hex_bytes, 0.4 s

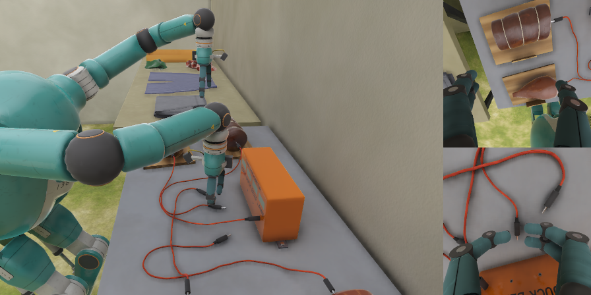R -9 481 657, 0 100 -1, 15 1 99, 19, tips 0 -18 129, 12 18 130, -12 19 130. L -57 288 1070, 0 100 0, -6 0 -100, 126, tips 0 75 145, 12 -74 147, -12 -74 147. Base. Camera 517, 1 45 90, 100 -3 0

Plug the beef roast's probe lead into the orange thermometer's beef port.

80F80795B7FA7E77E5D8E8007ED810800804811800804811800800800800800800000800800800800800800800800800800800800
